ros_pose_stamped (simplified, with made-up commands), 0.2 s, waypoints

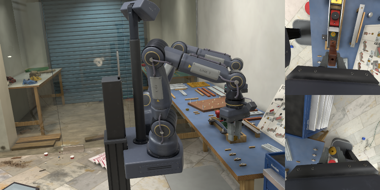R 298 -405 1072, 1 0 -100, -94 -34 -1, 25. L 500 12 1061, 0 1 -100, 100 -1 0, 23. Base. Camera -147 -1337 1499, 10 97 -24, 99 -12 -6
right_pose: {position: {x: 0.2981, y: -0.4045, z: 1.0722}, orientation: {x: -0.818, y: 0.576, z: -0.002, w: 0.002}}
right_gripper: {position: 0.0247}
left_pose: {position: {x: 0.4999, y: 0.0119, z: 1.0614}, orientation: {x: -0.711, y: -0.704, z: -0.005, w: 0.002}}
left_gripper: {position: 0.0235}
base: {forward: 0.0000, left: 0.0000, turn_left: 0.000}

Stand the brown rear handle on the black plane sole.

right_pose: {position: {x: 0.2980, y: -0.4041, z: 1.0725}, orientation: {x: -0.818, y: 0.576, z: -0.002, w: 0.002}}
right_gripper: {position: 0.0000}
left_pose: {position: {x: 0.5001, y: 0.0124, z: 1.0134}, orientation: {x: -0.711, y: -0.704, z: -0.005, w: 0.001}}
left_gripper: {position: 0.0002}
base: {forward: -0.0005, left: 0.0000, turn_left: -0.001}
